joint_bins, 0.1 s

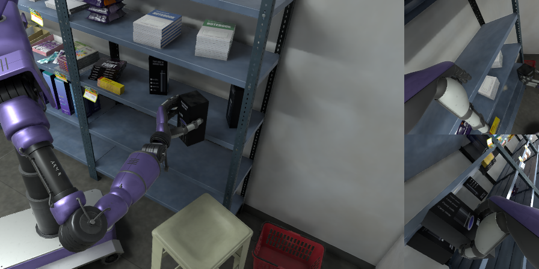R joints 14 61 -39 118 39 9 -79, 759 -294 168, 99 14 8, -14 99 -1, 105, tips 27 15 218, 37 145 220, 7 146 219, -21 146 213, -48 153 191. L joints 154 29 -95 93 113 -96 65, 546 136 774, 0 0 -100, -100 0 0, 168, tips 26 19 216, 37 -182 218, 7 -183 219, -22 -184 213, -49 -181 180. Torso joints 598. Camera 105 -1446 1141, 42 65 -64, 87 -48 8

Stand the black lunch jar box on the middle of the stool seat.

115 129 139 129 132 130 122 137 128 128 128 128 128 128 128 128 128 128 128 128 128 128 128 128 128 128 128 128 128 128 255 128 128 128 128 128 128 128 128 128 128 128 128 128 128 128 128
